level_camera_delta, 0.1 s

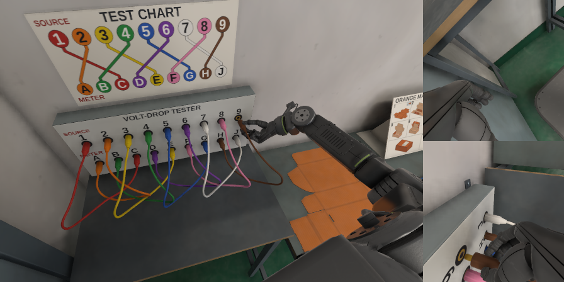R 118 493 532, -93 -5 36, -7 100 -5, 13, tips 13 27 104, 20 52 105, 5 54 105, -8 36 47, -19 36 42. L -233 781 -112, 9 94 -33, 37 -34 -86, 81, tips 13 10 103, 18 -89 104, 3 -90 105, -11 -90 102, -24 -88 86. Base. Head -26 47. Camera 1573, 0 73 68, 100 0 0

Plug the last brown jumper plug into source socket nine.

R498500508500500500487t502515495i499492497m500490495r500499501l500500500 L500500500500500500500t500500500 B500500500
